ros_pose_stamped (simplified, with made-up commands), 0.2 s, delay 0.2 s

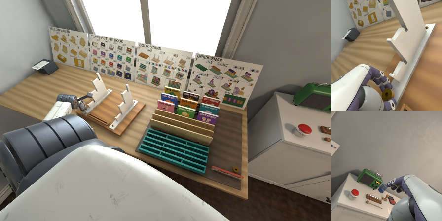R 501 -405 378, 53 0 -85, 85 0 53, 96, tips 15 -12 123, 21 106 124, 4 106 125, -13 107 122, -28 104 102. L 227 793 51, -1 -1 -100, -37 -93 1, 19, tips 18 -31 124, 23 -64 124, 6 -65 124, -9 -40 60, -21 -40 55. Base. Head 37 52. Camera 110 44 750, 49 36 -79, 60 -80 0
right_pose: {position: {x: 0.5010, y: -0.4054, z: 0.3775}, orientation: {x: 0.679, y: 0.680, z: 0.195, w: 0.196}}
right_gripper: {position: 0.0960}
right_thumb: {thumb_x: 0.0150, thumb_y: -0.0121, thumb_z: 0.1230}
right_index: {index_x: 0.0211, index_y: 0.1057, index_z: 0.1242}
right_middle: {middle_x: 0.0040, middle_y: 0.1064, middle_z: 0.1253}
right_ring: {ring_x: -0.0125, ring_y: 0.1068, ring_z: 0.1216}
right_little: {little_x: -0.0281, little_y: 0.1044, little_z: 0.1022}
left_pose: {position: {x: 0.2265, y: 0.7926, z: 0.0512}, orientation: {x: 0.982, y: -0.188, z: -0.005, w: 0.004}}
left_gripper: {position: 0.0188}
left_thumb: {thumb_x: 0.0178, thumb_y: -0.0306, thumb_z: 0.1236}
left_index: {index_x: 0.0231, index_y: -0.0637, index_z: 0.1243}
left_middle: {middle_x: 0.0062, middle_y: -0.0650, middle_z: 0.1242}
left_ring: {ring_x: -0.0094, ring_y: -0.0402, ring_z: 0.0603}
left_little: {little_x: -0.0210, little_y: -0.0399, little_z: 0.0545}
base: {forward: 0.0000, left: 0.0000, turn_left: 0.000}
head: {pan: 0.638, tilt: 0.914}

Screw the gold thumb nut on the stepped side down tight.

right_pose: {position: {x: 0.5014, y: -0.4049, z: 0.3772}, orientation: {x: 0.679, y: 0.681, z: 0.193, w: 0.196}}
right_thumb: {thumb_x: 0.0149, thumb_y: -0.0120, thumb_z: 0.1231}
right_index: {index_x: 0.0211, index_y: 0.1056, index_z: 0.1242}
right_middle: {middle_x: 0.0039, middle_y: 0.1063, middle_z: 0.1253}
right_ring: {ring_x: -0.0126, ring_y: 0.1067, ring_z: 0.1216}
left_pose: {position: {x: 0.2255, y: 0.7944, z: 0.0516}, orientation: {x: 0.942, y: -0.335, z: -0.003, w: 0.002}}
left_gripper: {position: 0.0167}
left_index: {index_x: 0.0229, index_y: -0.0641, index_z: 0.1244}
left_middle: {middle_x: 0.0062, middle_y: -0.0651, middle_z: 0.1242}
left_ring: {ring_x: -0.0090, ring_y: -0.0402, ring_z: 0.0601}
left_little: {little_x: -0.0212, little_y: -0.0400, little_z: 0.0546}
base: {forward: -0.0001, left: 0.0002, turn_left: 0.000}
